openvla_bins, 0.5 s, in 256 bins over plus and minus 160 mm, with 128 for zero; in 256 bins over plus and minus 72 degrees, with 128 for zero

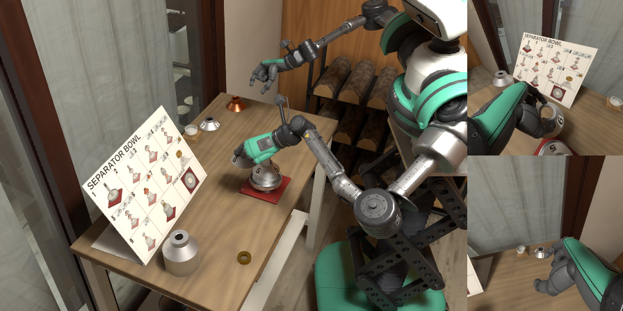R 87 -249 1593, -51 83 21, -56 -51 65, 33, tips 15 14 124, 15 80 125, 6 44 74, -10 40 66, -21 39 59. L 37 -11 1364, -29 25 92, 88 -30 36, 23, tips 15 -21 124, 15 -73 125, 6 -45 63, -10 -43 56, -22 -42 51. Base. Camera 1846, -2 -78 -63

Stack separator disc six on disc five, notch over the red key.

128 128 128 128 128 128 89 128 128 128 128 128 128 128 128 128 128 128 128 128 128 128 178 108 157 128 111 114 21 128 128 128 128 128 128 128 128 128 128 128 128 128 128 128 128 128 128
